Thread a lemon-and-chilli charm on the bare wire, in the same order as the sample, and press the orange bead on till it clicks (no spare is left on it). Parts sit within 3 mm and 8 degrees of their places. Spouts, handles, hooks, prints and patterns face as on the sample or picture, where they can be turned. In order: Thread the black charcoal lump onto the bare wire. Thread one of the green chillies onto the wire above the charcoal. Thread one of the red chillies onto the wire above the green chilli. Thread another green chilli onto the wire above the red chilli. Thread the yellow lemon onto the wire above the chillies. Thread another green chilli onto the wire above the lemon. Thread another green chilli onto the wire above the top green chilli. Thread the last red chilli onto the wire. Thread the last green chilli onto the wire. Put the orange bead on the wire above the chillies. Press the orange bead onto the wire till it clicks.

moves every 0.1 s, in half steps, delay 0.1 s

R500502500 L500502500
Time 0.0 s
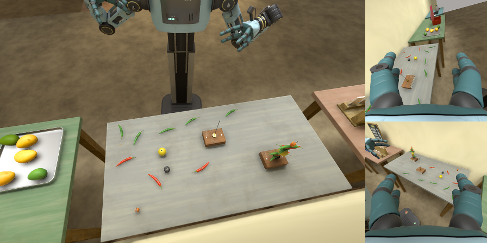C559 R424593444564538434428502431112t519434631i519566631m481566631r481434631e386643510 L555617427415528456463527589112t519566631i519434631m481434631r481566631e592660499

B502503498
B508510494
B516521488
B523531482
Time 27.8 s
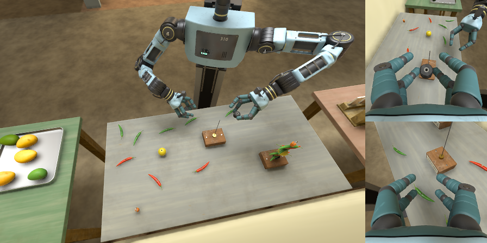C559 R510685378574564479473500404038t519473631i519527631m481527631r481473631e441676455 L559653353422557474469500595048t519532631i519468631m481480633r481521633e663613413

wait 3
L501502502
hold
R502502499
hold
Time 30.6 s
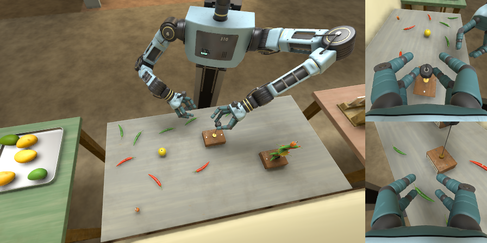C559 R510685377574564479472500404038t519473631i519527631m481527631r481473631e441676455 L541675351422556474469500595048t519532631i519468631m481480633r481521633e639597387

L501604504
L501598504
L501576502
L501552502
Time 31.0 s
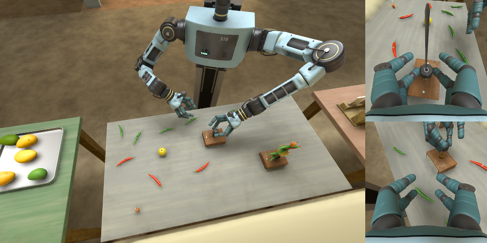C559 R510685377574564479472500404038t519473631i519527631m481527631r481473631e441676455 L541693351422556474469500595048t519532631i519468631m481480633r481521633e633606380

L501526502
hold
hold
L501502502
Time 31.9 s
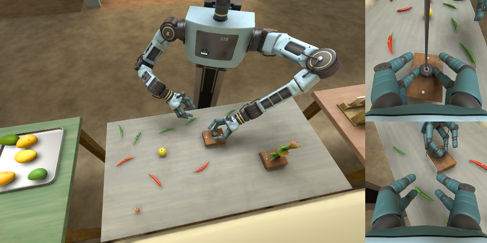C559 R505686377574564477470500405038t519473631i519527631m481527631r481473631e440675457 L541697351422557474469500595048t519532631i519468631m481479633r481522633e632608378

R391514497498524494500 L501496502t500506500i500494500m500495499r500505499
R376514496498532494500 L511490506t500506500i500494500m500482498r500517498
R370514499498538494500e490482575 L526482511t500501500i500499500m500485498r500514498
R371514496498540494500 L552472518501500497500t500498500m500490499r500509499
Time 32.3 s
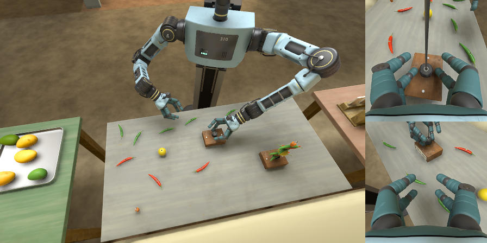C559 R486688376571561465455500411038t519473631i519527631m481527631r481473631e436672469 L543695351422557474469500595059t519538631i519463631m481467632r481533632e634607380

R372514493497540497500 L574466522m500497499r500502499e585490567
R375516490497538499500 L586466526500500496500e585482578
R381516488497536499500 L590472526500500496500e554454569
R381518488499534498500 L596480528502502495500e515424554
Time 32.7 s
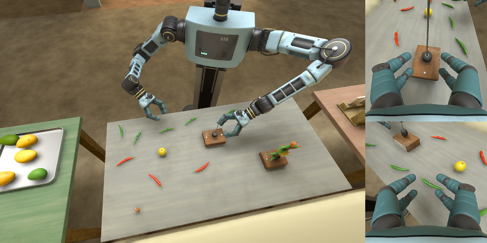C559 R464690374563559448436500423038t519473631i519527631m481527631r481473631e437671477 L557690355423558474468501595055t519536631i519464631m481464631r481535631e648603392

R377520485499534498500 L604486527503502492500e485402543
R372522483500536500500 L606488526505500491500
R371522481498538501500 L600486524504500490500e475420540
R373524480498538501500 L581488519503500492500e485442536
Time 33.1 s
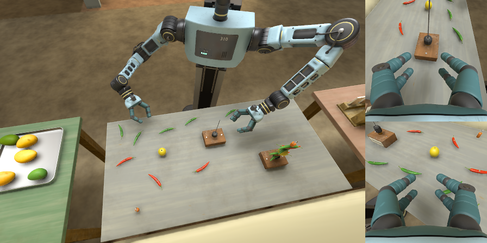C559 R442693371551558436422501437038t519473631i519527631m481527631r481473631e437670478 L574687359425562475469500595055t519535631i519464631m481464631r481535631e645588400

R373526480498538501500 L558490515503500492500e492464529
R378530476498538501500 L534494510
R386532475500536500500
R410532474500530500500
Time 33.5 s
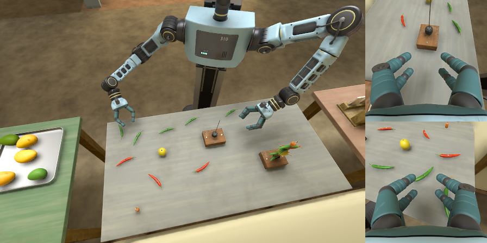C559 R421697366537557426410501456038t519473631i519527631m481527631r481473631e437671474 L582685361427564476469500595055t519535631i519464631m481464631r481535631e645583404

R437530478500522500500
R468522485499514503500
R488514492
L501502502
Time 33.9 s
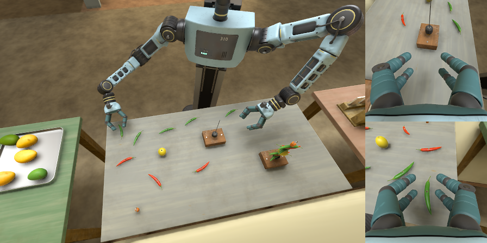C559 R412701363529556423406500465038t519473631i519527631m481527631r481473631e436671471 L582685361427565476469500595055t519535631i519464631m481464631r481535631e644583404

R500502500500502500500
hold
hold
hold
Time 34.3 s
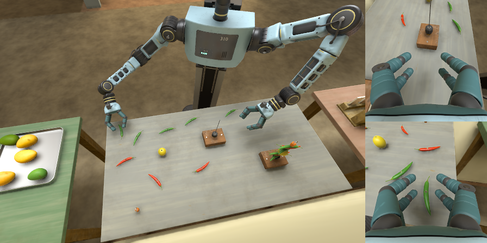C559 R412701363529556423406500465038t519473631i519527631m481527631r481473631e437671471 L582685361427565476469500595055t519535631i519464631m481464631r481535631e644583404

L502500499
L502498495501494502500
L507494486504486505500
L511488474507474508500
L517480463510464513500e507496517
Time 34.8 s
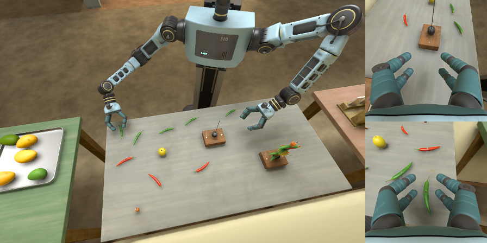C559 R412701363529556423406500465038t519473631i519527631m481527631r481473631e437672471 L583684358428563471460496591055t519535631i519464631m481464631r481535631e645583404

L524474452513452516500e508496520
L531468444517442521500e512496525
L539462437519432527500m500501500e519498531
L550458432523424536500e521498535
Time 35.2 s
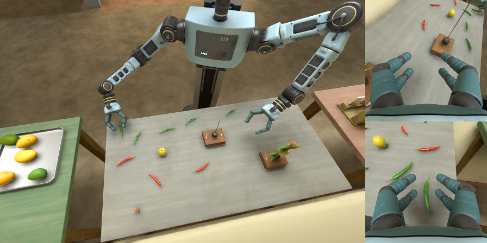C559 R412701363529556423406500465038t519473631i519527631m481527631r481473631e437672471 L588678349432559456436483575055t519535631i519464631m481464631r481535631e647582408

L560454430526416543500e523502540
L571452430529410551500
L581450433531404561500
L589450438533400571500e528510549
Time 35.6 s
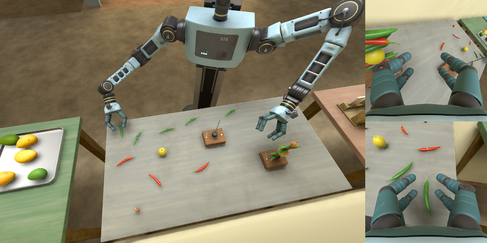C559 R412701363529556423406500465038t519473631i519527631m481527631r481473631e437672471 L599670336446551433418451529055t519535631i519464631m481465631r481535631e651582416

L595454447536398583500e528512549
L598460458537396593500e527514550
L596468470539396603500e524516549
L588476482539396612500e523520547
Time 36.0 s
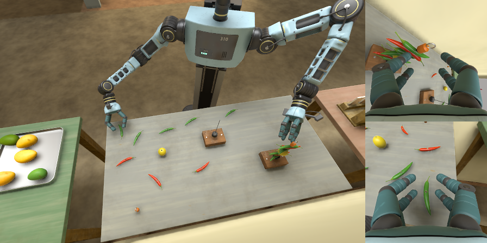C559 R412701363529556423406500465038t519473631i519527631m481527631r481473631e437672471 L618662327471545416465413465055t519535631i519464631m481465631r481535631e656585424

L579484492538398621500e523524547
L565492500539402629500e524530544
L548498507538406636500e523534540
L530500510535412641500e523540536
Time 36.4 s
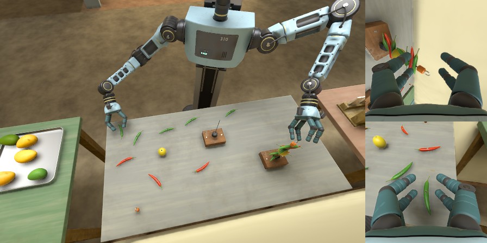C559 R412701363529556423406500465038t519473631i519527631m481527631r481473631e437672471 L629660326484548414546427450055t519535631i519464631m481465631r481535631e660591432

L511500511535416645500e522540532
L493496509536422647500e520542529
L477490507535428650500e519544525
L467482503535432650500e517546521
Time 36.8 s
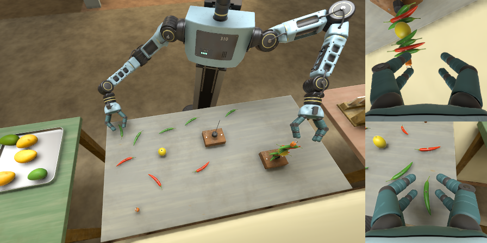C559 R412701363529556423406500465038t519473631i519527631m481527631r481473631e437672471 L628659328479551417598517486055t519535631i519464631m481465631r481535631e664598438

L460472497535436652500e514544514
L455462490537440651500e513546506
L449452480544440652500e514552492
L439444466556438654500e515564468
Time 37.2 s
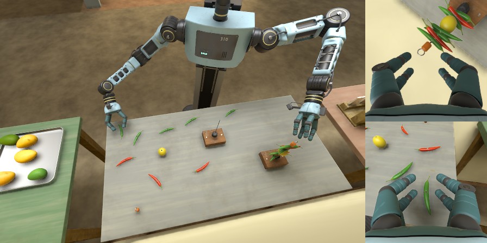C559 R412701363529556423406500465038t519473631i519527631m481527631r481473631e436672471 L621653326467546418554581524055t519535631i519464631m481465631r481535631e667606439

L429438458569442645500e512562444
L426436461574452625500e505558427
L428438471575460599500
L435438483570466577500
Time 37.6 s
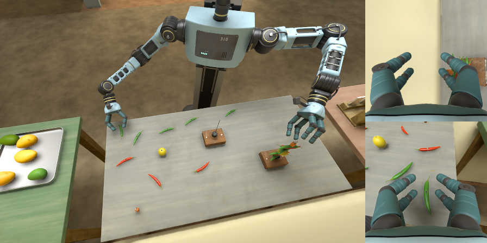C559 R412701363529557423406500465038t519473631i519527631m481527631r481473631e437672471 L607640319453551428467566568055t519535631i519464631m481465631r481535631e668617428

L444442495566470562500
L454446504560472551500
L463450509551476542500
L470458512546478533500
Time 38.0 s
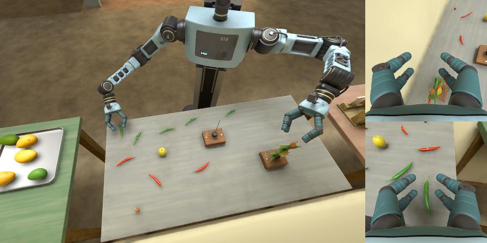C559 R412701363529557423406500466038t519473631i519527631m481527631r481473631e437672471 L599632319448559438443529577055t519535631i519464631m481465631r481535631e666621416

L475464512539482527500
L479470513532486521500
L486478512524490516500
L491486510515494509500
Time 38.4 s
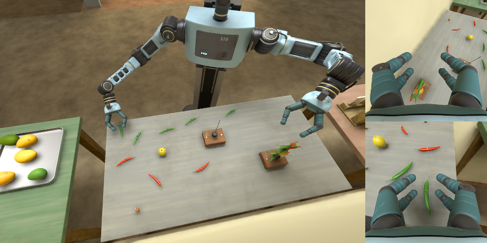C559 R412701363529556423406500466038t519473631i519527631m481527631r481473631e437672471 L595626321444564447433504574055t519535631i519464631m481465631r481535631e663623410

L496494506509496505500
hold
hold
hold
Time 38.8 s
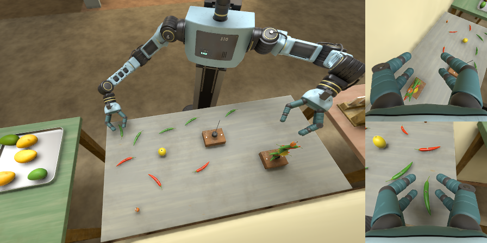C559 R412701363529556423406500465038t519473631i519527631m481527631r481473631e437672471 L595625322444564448432500573055t519535631i519464631m481465631r481535631e663623409

R502512499t500505500i500495500m500495500r500505500
R503524497500502500500
R504534494t500505500i500495500
R504536494m500497500r500503500
R505530496t500505498i500492498m500492498r500508498
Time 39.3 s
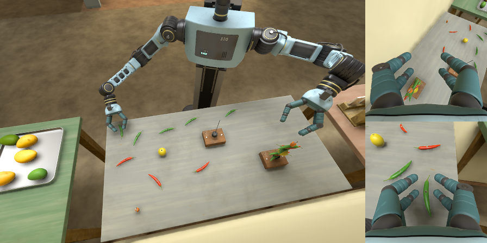C559 R412705362528556422406500466028t519478631i519523631m481523631r481477631e438673469 L595625322444564448432500573055t519535631i519464631m481465631r481535631e663623409

R503522497t500502499i500497499m500497499r500503499
Rt500499500i500500501m500500501r500500501
Rt500498501i500503501r500497501
Ri500502501m500503502
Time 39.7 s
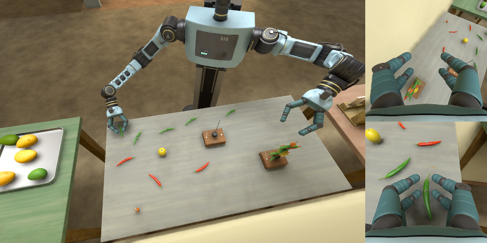C559 R413708362528556422406500466023t519480630i519520631m481519630r481482630e438674469 L595625322444564448432500573055t519535631i519464631m481465631r481535631e663623409

Rr500496501 L498502501
Rm500504501
Rt500504500i500495500m500498501r500502501
R501506497m500497501r500503501
R503506497t500505500i500495500
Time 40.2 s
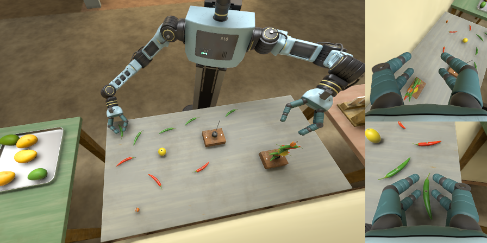C559 R413707362528556422406500466018t519482631i519517631m481518631r481482631e438674469 L595625322444564448432500573055t519535631i519464631m481465631r481535631e663623409

R504506494t500504500i500495500m500495500r500504500
Rt500504500i500495500m500495500r500505500
R503506497500500500500t500505500i500495500m500495500r500505500
Rt500504500i500495500m500495500r500505500
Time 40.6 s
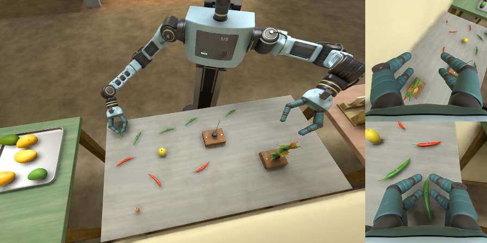C559 R413707361527556422406500467008t519488631i519512631m481514631r481486631e438674468 L595625322444564448432500573055t519535631i519464631m481465631r481535631e663623409

R503506497t500505500i500495500m500494500r500505500
Rt500505500i500495500m500499500r500500499
Rt500505500i500495500m500500499r500500499
Rt500505500i500496500
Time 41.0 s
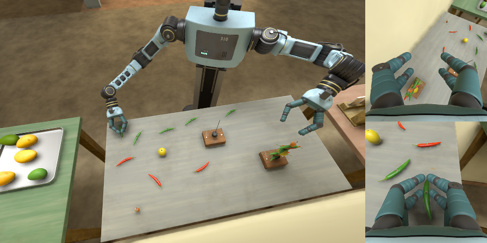C559 R413707360527556422406500467000t519493631i519507632m481514631r481486631e438674468 L595625322444564448432500573055t519535631i519464631m481465631r481535631e663623409

R504506499t500501499i500496498m500493498r500507498
R504504499t500501498m500492498
R510492498500496500500
R519476499500490500500
R543454500500480500500
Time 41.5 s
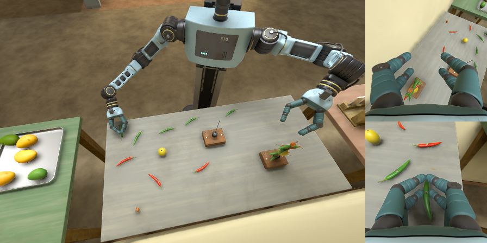C559 R414707360528557423406500465000t519493630i519506631m481512631r481487631e438673468 L595625322444564448432500573055t519535631i519464631m481465631r481535631e663623409

R565440500500470500500r500507498
R586434500500464500500t500502500
R599436499499460498500
R606438500499458498500
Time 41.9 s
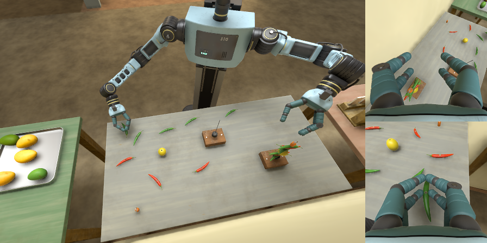C559 R426697359541557428413499450000t519493630i519506630m481512631r481487631e436671468 L595625322444564448432500573055t519535631i519464631m481465631r481535631e663623409

R610440499499458498500
R610440499500458500500
R611442498500458500500
R612444500500456500500
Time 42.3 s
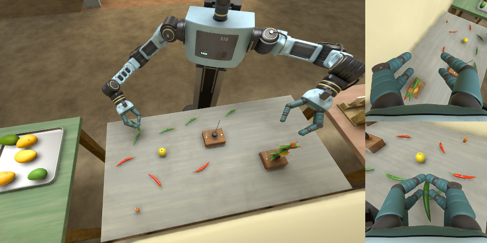C559 R445686359557557441428499431000t519493631i519506630m481512631r481487631e434669463 L595625322444564448432500573055t519535631i519464631m481465631r481535631e663623409

R612444500499456498500
R612444500499456498500
R612446500499458498500
R614446499499458498500
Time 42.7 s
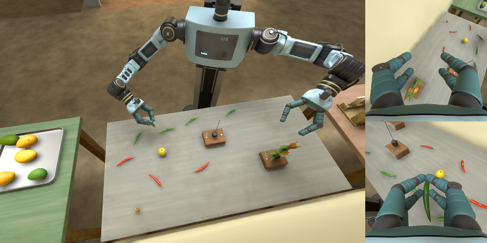C559 R467675359571557459450500413000t519493631i519506630m481512631r481487631e433668454 L595625322444564448432500573055t519535631i519464631m481465631r481535631e663623409

R614446499499458498500
R614448499499458498500
R614448499500458500500
R614448499500458500500
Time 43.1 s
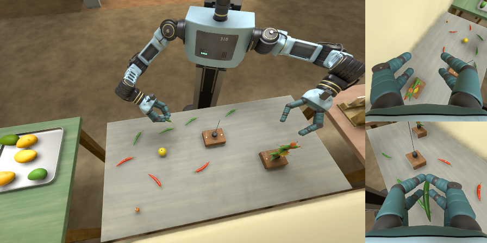C559 R487666359579557478473500404000t519493631i519506630m481512631r481487631e437667440 L595625322444564448432500573055t519535631i519464631m481465631r481535631e663623409

R614450499500458500500
R614452499499460498500
R614456499499460498500
R610460499500462500500
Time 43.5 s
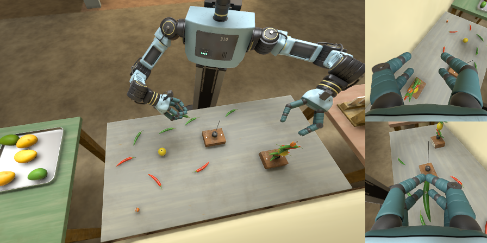C559 R504659359582557496495500400000t519493631i519506630m481512631r481487631e445664424 L595625322444564448432500573055t519535631i519464631m481465631r481535631e663623409

R603468499500466500500
R584482500500474500500
R561494501499484498500
R533500502499492498500
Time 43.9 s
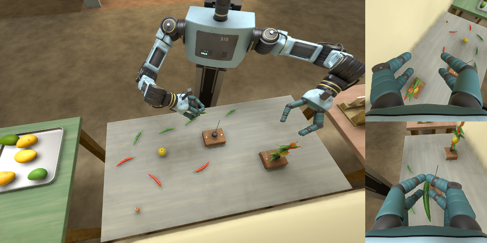C559 R521654358581557512514501401000t519493631i519506630m481512631r481487631e454661413 L595625322444564448432500573055t519535631i519464631m481465631r481535631e663623409

R514500503
hold
hold
hold
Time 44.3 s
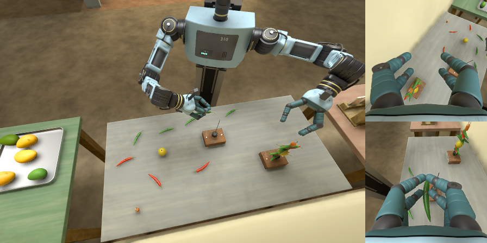C559 R524653358581556514517500401000t519493631i519506630m481512631r481487631e455661412 L595625322444564448432500573055t519535631i519464631m481465631r481535631e663623409

hold
hold
R497502503
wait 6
Rm500485494r500515494
hold
Rm500486494r500514494
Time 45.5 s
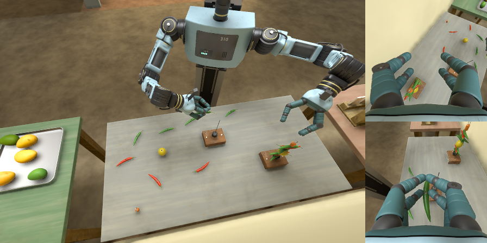C559 R524654359581556514517500401000t519493631i519506630m481510631r481489631e455661413 L595625322444564448432500573055t519535631i519464631m481465631r481535631e663623409

hold
hold
hold
hold
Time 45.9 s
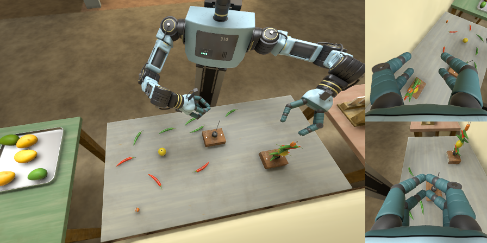C559 R524654359581556514517500401000t519493631i519506630m481505629r481494629e455661413 L595625322444564448432500573055t519535631i519464631m481465631r481535631e663623409

hold
hold
R498520505500494500500t500490501i500511501m500512502r500489502
R495542509498488501500
R488572513498482501500
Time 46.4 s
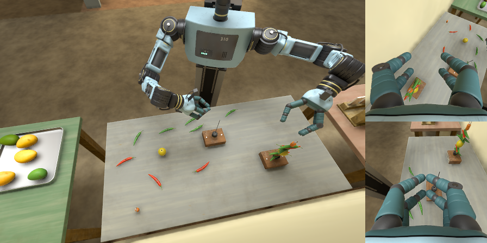C559 R524656359581556516519500402010t519486631i519512631m481512630r481488630e455662413 L595625322444564448432500573055t519535631i519464631m481465631r481535631e663623409

R484594515498478501500t500497500r500495501
R481612516500476500500
R481618518500476500500
R482620520501474502500
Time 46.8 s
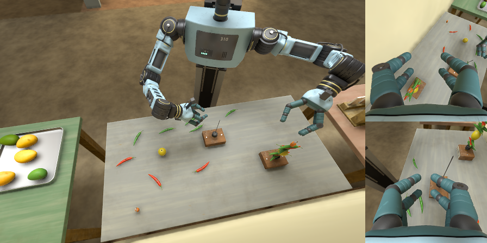C559 R521674362578556527533500405017t519483631i519517632m481517631r481483631e456666416 L595625322444564448432500573055t519535631i519464631m481465631r481535631e663623409

R487618520501474502500
R490612519499474503500
R497602519498476501500
R503578518498480501500
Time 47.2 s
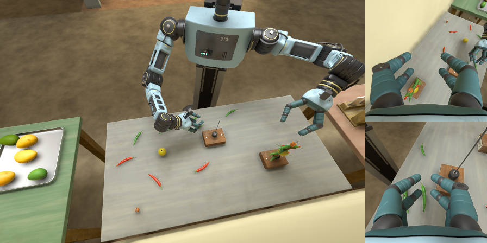C559 R519694365573556539547500412017t519483631i519517632m481517631r481483631e459669417 L595625322444564448432500573055t519535631i519464631m481465631r481535631e663623409

R506554515499486503500
R506528510499492503500
hold
hold
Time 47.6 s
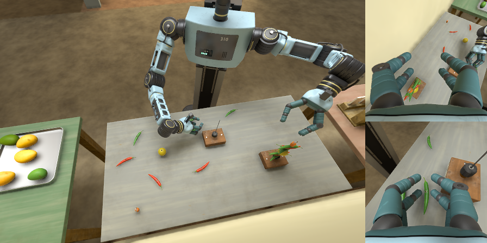C559 R520701367570557543553500415017t519483631i519517632m481517631r481483631e461669417 L595625322444564448432500573055t519535631i519464631m481465631r481535631e663623409

R498500501500500500500
hold
hold
R493506516500498500500t500496500i500504500m500504500r500496500
R485512528
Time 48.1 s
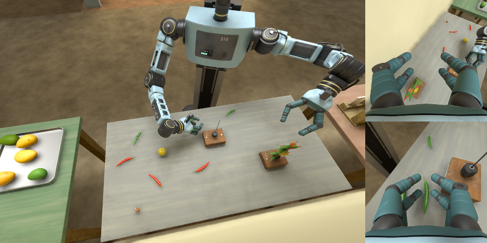C559 R520700367570557544553500415018t519483631i519517632m481517631r481483631e461670417 L595625322444564448432500573055t519535631i519464631m481465631r481535631e663623409

R483518533
R484522526
R491524515
R497522508500498500500
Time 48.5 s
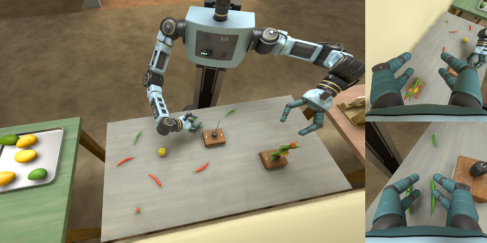C559 R517703371570557544553500415025t519479631i519521632m481521631r481479631e459672421 L595625322444564448432500573055t519535631i519464631m481465631r481535631e663623409

R501514502
R504508499
R503502497
R503502497
